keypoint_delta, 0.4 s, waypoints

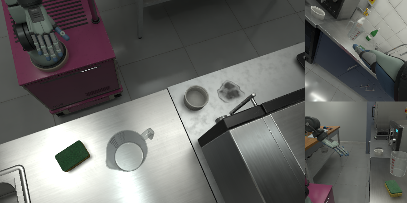R -288 645 452, 0 100 0, 36 0 -93, 28, tips 56 81 65, 22 117 86, 3 126 89, -14 119 85, -31 99 77. Camera 1732, 5 94 35, 100 -5 0

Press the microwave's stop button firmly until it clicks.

R500500500510500474490500526t483492511i503482513m501417494r504434506l505462508
